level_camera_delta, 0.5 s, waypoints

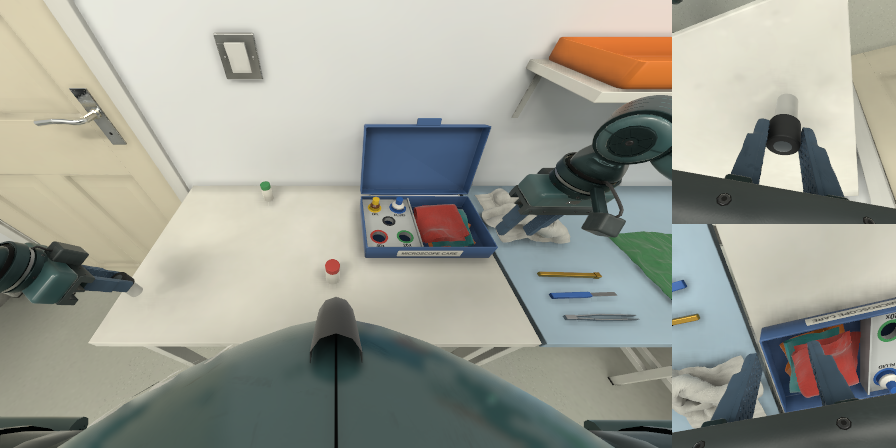R 349 329 286, -1 99 14, -100 -1 0, 44. L -420 397 210, 20 92 34, -86 0 51, 29. Base. Head 0 48. Camera 491, 0 74 67, 100 0 0

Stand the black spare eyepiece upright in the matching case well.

R500500500 L685465568500500499497 B500500500 E499500
